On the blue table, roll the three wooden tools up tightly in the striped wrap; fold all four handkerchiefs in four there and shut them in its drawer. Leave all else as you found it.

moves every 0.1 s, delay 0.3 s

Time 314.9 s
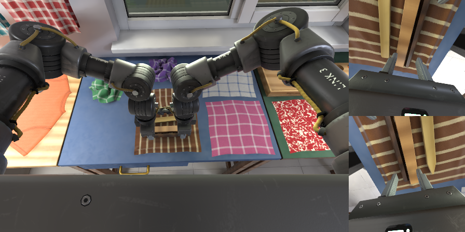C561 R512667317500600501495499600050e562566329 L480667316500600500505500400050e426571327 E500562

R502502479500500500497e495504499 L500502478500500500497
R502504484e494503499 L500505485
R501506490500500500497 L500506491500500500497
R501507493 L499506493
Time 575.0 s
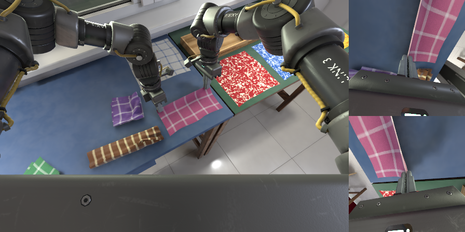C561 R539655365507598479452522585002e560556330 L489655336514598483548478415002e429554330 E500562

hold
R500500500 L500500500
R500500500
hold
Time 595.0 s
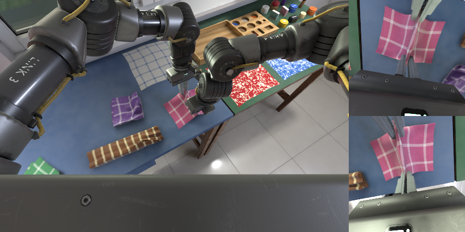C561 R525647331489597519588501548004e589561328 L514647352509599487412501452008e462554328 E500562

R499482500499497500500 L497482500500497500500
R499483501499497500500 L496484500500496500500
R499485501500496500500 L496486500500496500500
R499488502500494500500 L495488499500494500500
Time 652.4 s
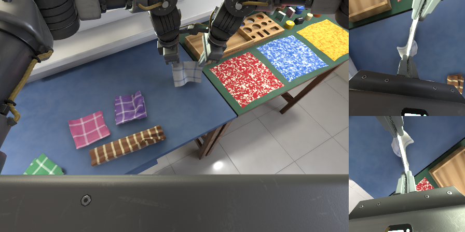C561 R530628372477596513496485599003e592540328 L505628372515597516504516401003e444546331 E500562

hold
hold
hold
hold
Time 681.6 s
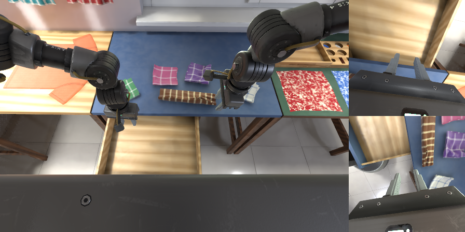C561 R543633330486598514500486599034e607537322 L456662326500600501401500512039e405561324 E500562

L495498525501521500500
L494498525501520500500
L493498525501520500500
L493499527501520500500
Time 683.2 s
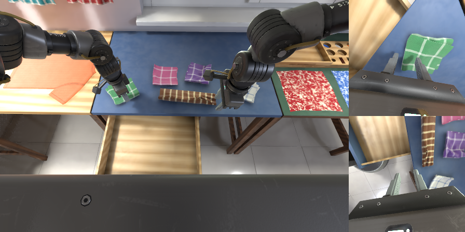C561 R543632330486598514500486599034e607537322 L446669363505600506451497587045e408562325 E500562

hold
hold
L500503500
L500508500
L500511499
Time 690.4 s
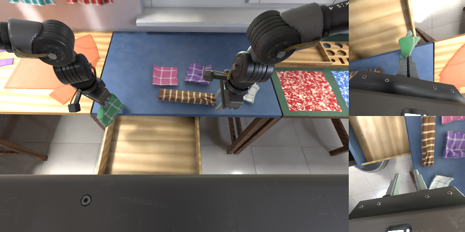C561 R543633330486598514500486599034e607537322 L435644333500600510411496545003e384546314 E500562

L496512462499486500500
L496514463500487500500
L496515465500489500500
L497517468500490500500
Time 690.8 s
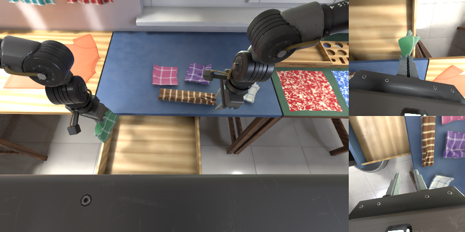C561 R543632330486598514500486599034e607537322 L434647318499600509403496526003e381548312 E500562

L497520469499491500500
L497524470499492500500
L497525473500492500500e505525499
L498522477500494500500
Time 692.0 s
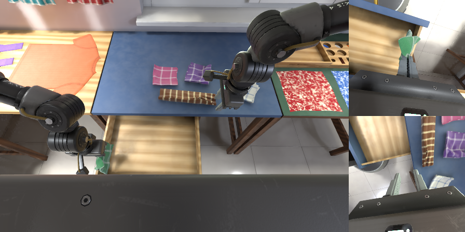C561 R543633330486598514500486599034e607537322 L431665292496600508400496499003e383568310 E500562

hold
hold
hold
hold
L506503500501500501500
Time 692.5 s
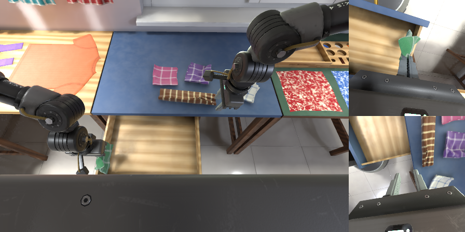C561 R543633330486598514500486599034e607537322 L431665293496600508400496500003e383568310 E500562

L512506500501500502500
L515508500500500503500
L513509500500500504500
L508512499500500505500
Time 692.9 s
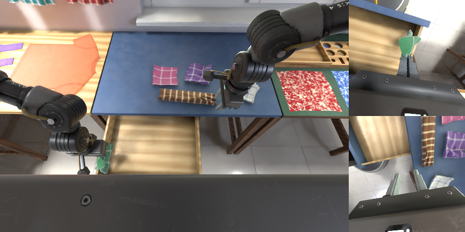C561 R543633330486598514500486599034e607537322 L432665293496600509400496500003e384569311 E500562

L503515499500500506500
L500517500500500507500
L499518500500500507500
L500518500500500507500
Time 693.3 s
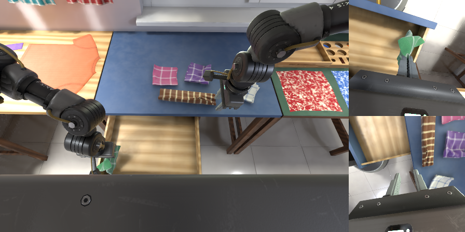C561 R543633330486598514500486599034e607537322 L436670292490599509401490500003e397573318 E500562

L500517500500500507500
L502515500500500507500
L505513500500500506500
L509512500500500505500e530510504
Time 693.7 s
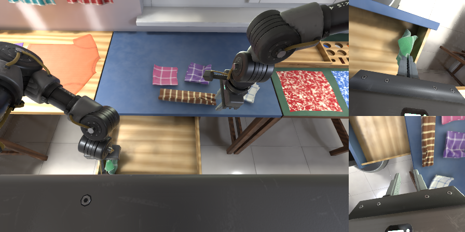C561 R543633330486598514500486599034e607537322 L436677292480598508402480500003e407579320 E500562

L512511500500500505500e535506506
L514510500500500504500e538503506
L517510499500500503500e536504504
L517510500500500503500e528507501
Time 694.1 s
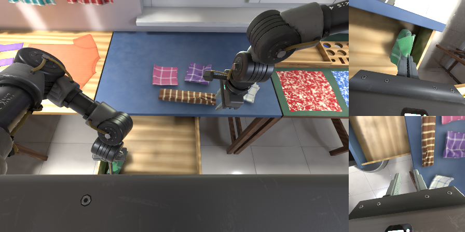C561 R543633330486598514500486599034e607537322 L439682293473596508404473500003e417585321 E500562

L514509500e521509498
L508505500
hold
hold
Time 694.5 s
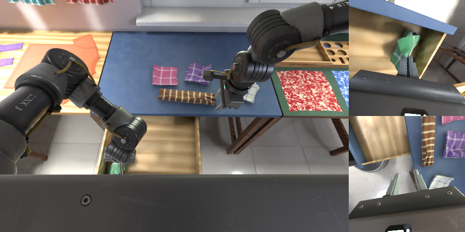C561 R543633330486598514500486599034e607537322 L445686293468594508405468500003e431586323 E500562

L500500500
hold
L504501500
L509504500500499501500
L515506500
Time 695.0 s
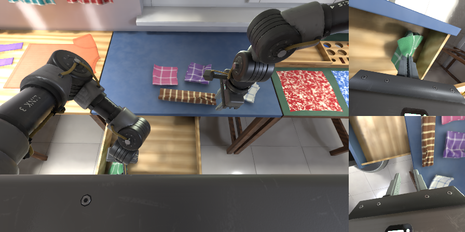C561 R543632330486598514500486599034e607537322 L446687293468594508405468500003e434587323 E500562

L518508499500500502500
L519508499
L518509500
L517509500500500501500
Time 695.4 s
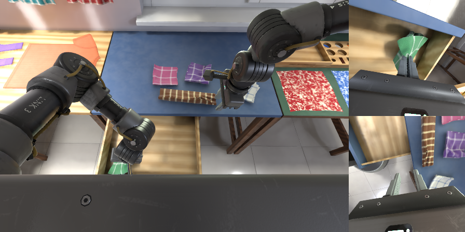C561 R543632330486598514500486599034e607537322 L451688293467594508406467499003e437589322 E500562

L516509500
L516509500501500501500
L515510500501500501500
L515511499500500502500
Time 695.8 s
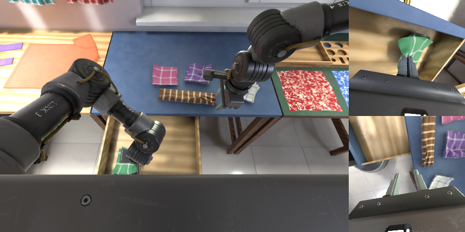C561 R543632330486598514500486599034e607537322 L458692292465593508406465500003e445592320 E500562

L515510500
L514510500
L513511500
L512511500
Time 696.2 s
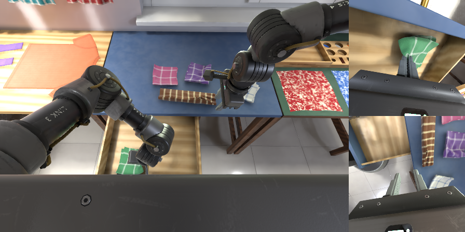C561 R543632330486598514500486599034e607537322 L464696292463593508407463499003e451596318 E500562

L510509500
L507506500
hold
L501501500
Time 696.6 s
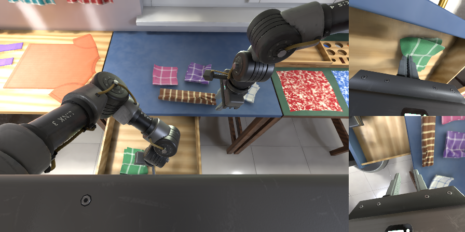C561 R543632330486598514500486599034e607537322 L469701292463593508407463500003e456599315 E500562

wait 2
L501500500500500500510
L502500500
hold
L502500500500500500517
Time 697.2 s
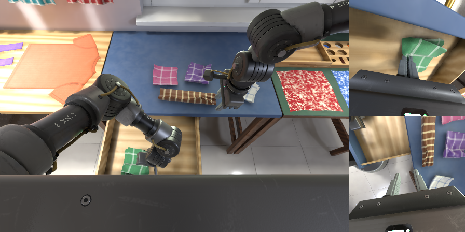C561 R543632330486598514500486599034e607537322 L470701292463593508407463500004e458600314 E500562

L503500500
L504500500500500500519
L505499500
L507499500
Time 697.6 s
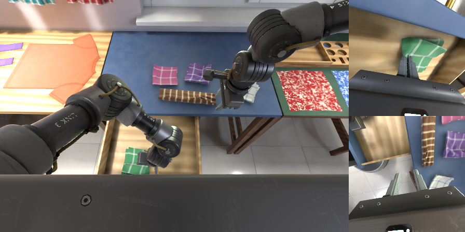C561 R543632330486598514500486599034e607537322 L470701293463592508407463500004e458600314 E500562

L509499500
L509499500500500499500
L510498500
L512497500500500498500
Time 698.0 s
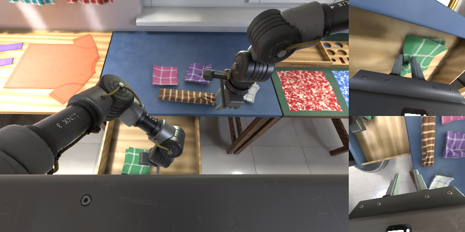C561 R543632330486598514500486599034e607537322 L473701293463592508407463500023e460600313 E500562

L513494500500500497500
L513491501501500497500
L511487502501500497500
L510484502500500496503
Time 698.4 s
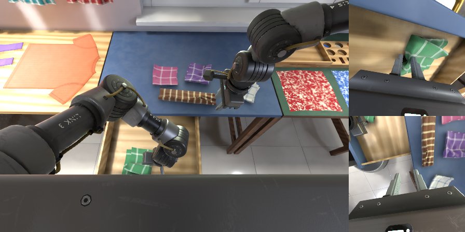C561 R543632330486598514500486599034e607537322 L477700293464593508407464500023e462599313 E500562

L506478504500502495500e494481512
L504473506500505494504e491476515
L503468509500508493500e490469518
L503466510500508492500e492461520
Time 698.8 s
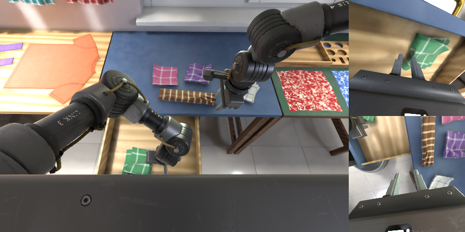C561 R543632330486598514500486599034e607537322 L481696293468594509405468499023e463596315 E500562

L502468510500507492500e492462517
L501475508500506494500
L501485504
hold
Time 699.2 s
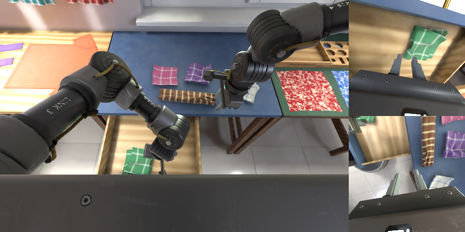C561 R543633330486598514500486599034e607537322 L483684296479597511403478508027e460584322 E500562

L500499500500500500500
hold
hold
L485507495498497498510
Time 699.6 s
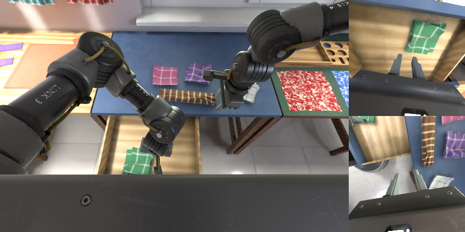C561 R543633330486598514500486599034e607537322 L484677298485598512402483513027e457577325 E500562

L469514490495495496518
L458520486493493494500
L459522485493493493522e426526492
L464525485493494494500e425532483
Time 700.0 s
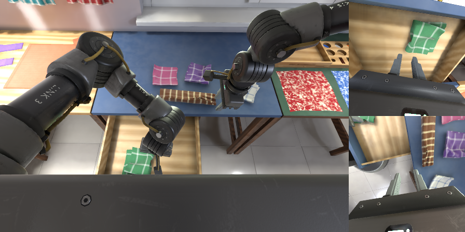C561 R542633330486598514500486599034e607537322 L482678298485598512402484512027e455577325 E500562

L470527486493494494504e429533475
L478526489495495495500e445525476
L483525490496496495500
L491521493497498497500
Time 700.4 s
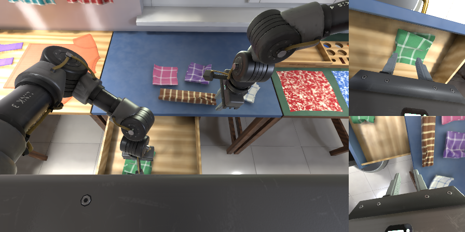C561 R543632329486598514500486599034e607537322 L467686292493600501400493504049e428587322 E500562

L496518495498500498500
L499515497499500498500
L499513497499500499500
L500509497
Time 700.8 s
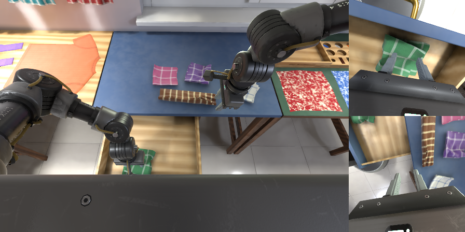C561 R543633330486598514500486599034e607537322 L459696288499600494400498499053e411595314 E500562

L500507496
L500504495500500499500
L500503494
L500501493
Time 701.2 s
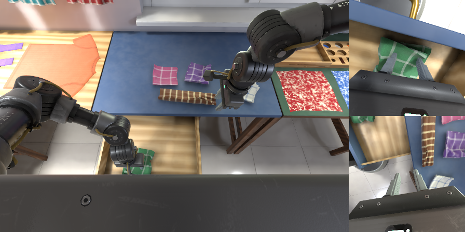C561 R543633330486598514500486599034e607537322 L459702287500600493400500500053e410598312 E500562

L500501492
L500500492
L501500492
L501497493
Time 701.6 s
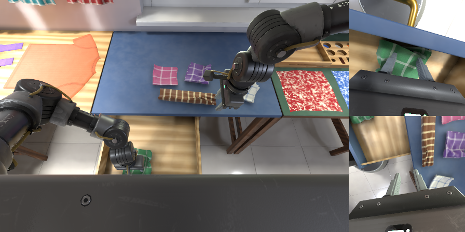C561 R543633330486598514500486599034e607537322 L459703285501600493400501500053e409600311 E500562

L500492495
L500486498
L500482499500500500497
L499476504501501500500
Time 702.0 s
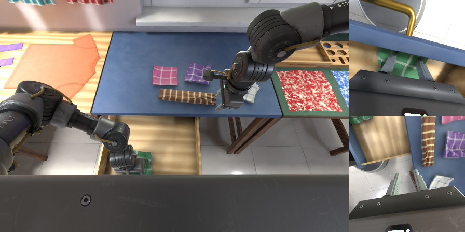C561 R543633330486598514500486599034e607537322 L459703282501600493400501500053e409601310 E500562

L498471509503503500500
L498466516505505500500e503473517
L497464519506506500500
L497468519506506500500
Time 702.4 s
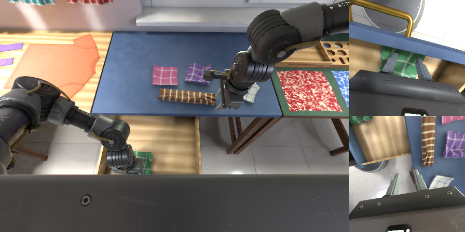C561 R543633330486598514500486599034e607537322 L459696282501600493400501500050e409598312 E500562

L498474516505505500500
L499485510
hold
L499500500
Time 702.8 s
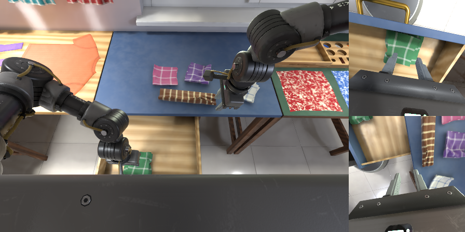C561 R543633330486598514500486599034e607537322 L458682288501600501400501508050e409587318 E500562

hold
hold
R507503506500502500500 L501491507501504501500
R514506513499504499500 L502482514501508501500
R521509518498507499500 L504474521502511500500
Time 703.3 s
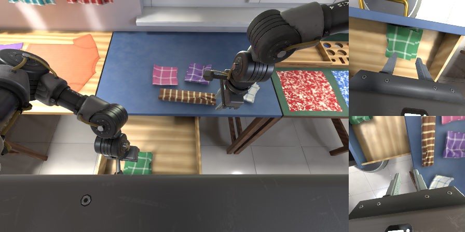C561 R543633330486598514500486599034e607537322 L458678291501600503400501510050e409583319 E500562

R523510520498507499500 L504472523502512500497
R524510521498508499500 L504470526503513500500
R525510522498508498500 L504470527503514501500
R526511523499508498500 L505473529503515501500
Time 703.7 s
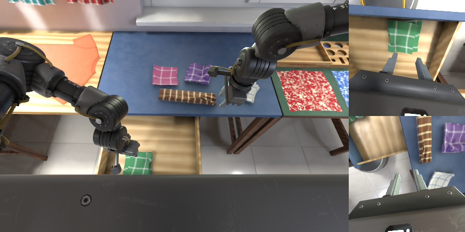C561 R548635335488598513506488599034e610539321 L458671297501600505402500521050e410577322 E500562

R526512523499508498500 L506476531503516501500e499471505
R525513522499508499500 L507479534503517500500e496474502
R523513520498508499500 L508482535503518499497e493478500
R521513518499507499500 L509485537502519499500
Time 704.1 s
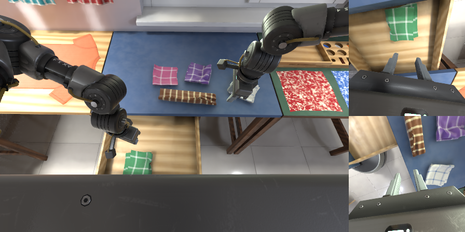C561 R558639344491599512517490598034e615542319 L460660308501600509408498540047e410565325 E500562

R518513516499506499500 L510487537502520499500
R517514515499506499500 L510489538503520499500
R517515515499506499500 L511490538503520499500
R517517514499505499500 L512491539503520499500
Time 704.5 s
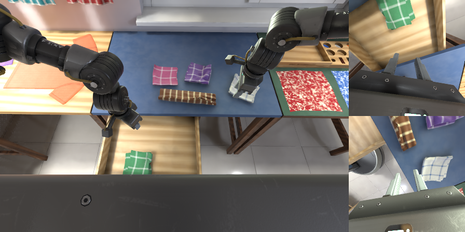C561 R567645351493599510526492596034e617545317 L464653322505599511421497561044e408556326 E500562

R516518514499505500500e497509502 L513493539502520499496
R516519515499505500500 L513495541503520499500
R517519515499506499500 L514496542503520499495
R517520514499506499500 L515499544503520499500
